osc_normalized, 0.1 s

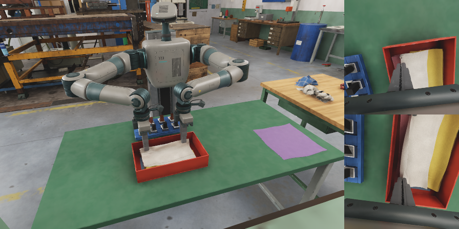R 604 -260 59, 0 0 -100, 100 -1 0, 2. L 605 -73 60, 0 0 -100, 100 -1 0, 2. Base. Camera 1317 -321 653, -83 23 -51, 28 96 -3

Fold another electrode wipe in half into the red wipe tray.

[-0.004, -0.006, -0.005, 0.000, 0.000, 0.000, 0.98, -0.003, -0.002, -0.007, 0.000, 0.000, 0.000, 0.96, 0.000, 0.000, 0.000]
